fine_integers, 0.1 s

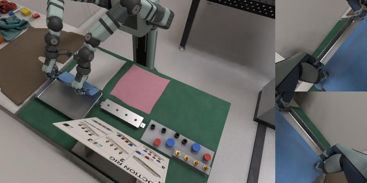R 636 -144 93, -1 1 -100, 100 1 -1, 2, tips 11 33 104, 18 44 106, 3 53 106, -10 42 103. L 635 35 93, 1 0 -100, -100 -1 -1, 1, tips 12 -31 104, 17 -44 105, 3 -45 105, -11 -40 102. Base. Camera 868 515 802, -45 -27 -85, -51 86 -1
63649,-14359,9264,-21943,-22273,24,240,1103,3326,10444,1778,4378,10573,346,5274,10564,-1030,4243,10253,63539,3528,9340,-22287,22074,-62,78,1238,-3136,10409,1714,-4404,10487,306,-4544,10484,-1099,-4016,10230,0,0,0

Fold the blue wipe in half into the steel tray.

65046,-14292,7814,-21956,-22278,-6,0,1257,3533,10385,1743,4105,10480,348,5264,10564,-1030,4236,10254,64935,3552,7894,-22270,22064,-95,0,1245,-3251,10373,1708,-4332,10464,307,-4521,10478,-1097,-4096,10229,14,-22,-1
